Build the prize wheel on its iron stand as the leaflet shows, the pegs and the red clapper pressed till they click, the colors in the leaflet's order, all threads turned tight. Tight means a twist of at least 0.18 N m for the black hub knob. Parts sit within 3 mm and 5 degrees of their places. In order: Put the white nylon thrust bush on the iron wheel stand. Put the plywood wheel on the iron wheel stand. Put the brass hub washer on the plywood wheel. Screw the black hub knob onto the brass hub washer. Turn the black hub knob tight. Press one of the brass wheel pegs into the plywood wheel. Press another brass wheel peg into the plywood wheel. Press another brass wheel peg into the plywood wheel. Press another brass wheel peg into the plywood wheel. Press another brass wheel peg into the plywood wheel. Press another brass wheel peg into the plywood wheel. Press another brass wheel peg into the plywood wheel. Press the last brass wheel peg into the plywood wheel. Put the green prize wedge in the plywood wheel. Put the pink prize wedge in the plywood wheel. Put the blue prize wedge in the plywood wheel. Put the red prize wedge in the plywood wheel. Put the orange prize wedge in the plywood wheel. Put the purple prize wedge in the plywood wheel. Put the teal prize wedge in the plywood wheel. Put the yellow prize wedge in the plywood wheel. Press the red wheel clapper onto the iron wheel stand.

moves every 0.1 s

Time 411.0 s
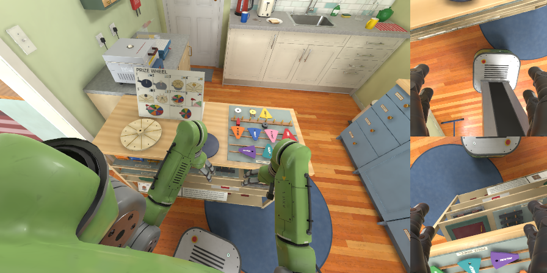C553 R562659306500600500407500537126t518426647i518574647m482574647r482426647e558621234 L493659324500600500593500463126t518574647i518426647m482426647r482574647e463621260 E521553

R502501501 L502501501
hold
Le497504492
Rt500502500i500498500m500498500r500502500 L502502501
Rt500508500i500492500m500492500r500508500 L499508496500499500500
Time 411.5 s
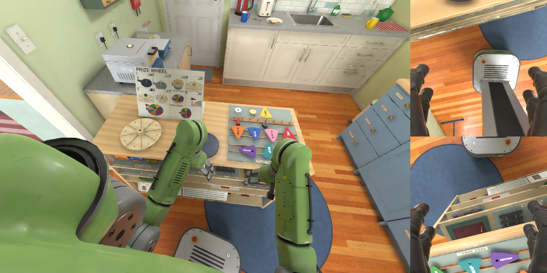C553 R562658306500600500407500537126t518427647i518572647m482572647r482428647e558621234 L493659323500600501593500463126t518574647i518426647m482426647r482574647e463621260 E521553

Rt500512500i500488500m500488500r500512500 L495515489500497500500
Rt500511500i500489500m500489500r500511500 L491528483500493500500
Rt500508499i500489499m500489499r500511499 L489538480500490501500
Rt500506500i500489500m500489500r500511500 L488547484499487501500
Rt500505500i500489500m500489500r500511500 L489551490499484500500
